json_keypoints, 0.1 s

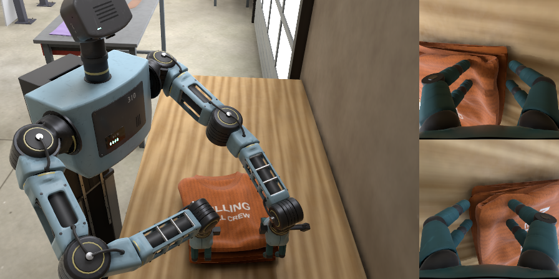R 366 0 82, -19 28 -94, -53 78 34, 57, tips 19 -37 131, 19 37 131, -19 37 131, -19 -37 131. L 543 119 81, -19 28 -94, 53 -78 -34, 58, tips 18 38 131, 19 -37 131, -19 -37 131, -19 38 131. Base. Camera 732 -631 1018, -38 70 -60, 87 50 3
{"right": {"points": [389.1, -33.9, 194.8, 386.9, -30.6, 68.7, 345.7, 29.6, 94.9], "thumb": [18.6, -37.1, 130.9], "index": [18.6, 36.6, 131.0], "middle": [-18.6, 37.3, 131.0], "ring": [-18.6, -37.4, 131.0]}, "left": {"points": [566.1, 84.7, 193.7, 563.6, 88.1, 67.5, 522.4, 149.1, 94.4], "thumb": [18.4, 37.7, 130.7], "index": [18.6, -36.9, 131.1], "middle": [-18.6, -36.7, 131.1], "ring": [-18.6, 37.5, 131.0]}, "base": [0.0, 0.0, 0.000]}

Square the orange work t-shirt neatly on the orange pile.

{"right": {"points": [390.6, -35.1, 202.3, 388.4, -31.6, 76.3, 347.3, 28.4, 102.3], "thumb": [18.5, -36.7, 130.9], "index": [18.6, 36.7, 130.9], "middle": [-18.6, 36.4, 131.0], "ring": [-18.6, -36.8, 131.0]}, "left": {"points": [567.6, 83.4, 201.6, 564.8, 87.1, 75.6, 524.1, 147.4, 102.1], "thumb": [18.4, 36.5, 130.7], "index": [18.6, -36.8, 131.0], "middle": [-18.6, -36.4, 131.2], "ring": [-18.6, 37.0, 131.1]}, "base": [0.1, -0.1, 0.000]}
